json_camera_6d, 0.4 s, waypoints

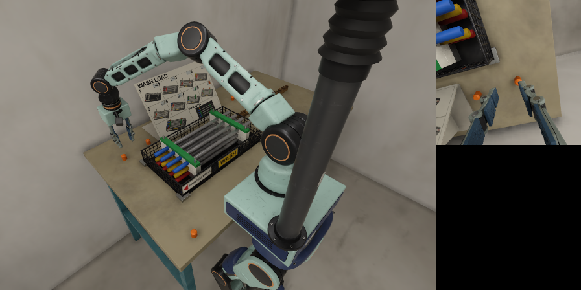R -389 -24 995, -4 67 74, -71 50 -49, 44. Base. Camera 752, -1 -76 -65
{"arm": {"position": [-0.389, -0.024, 0.995], "rotation": [0.703, 0.549, -0.452, -0.710, 0.504, -0.492], "gripper": 0.044}, "base": [0.000, 0.000, 0.000]}

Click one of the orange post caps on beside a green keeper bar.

{"arm": {"position": [-0.424, 0.020, 1.043], "rotation": [0.701, 0.557, -0.445, -0.708, 0.468, -0.529], "gripper": 0.044}, "base": [0.000, 0.000, 0.000]}
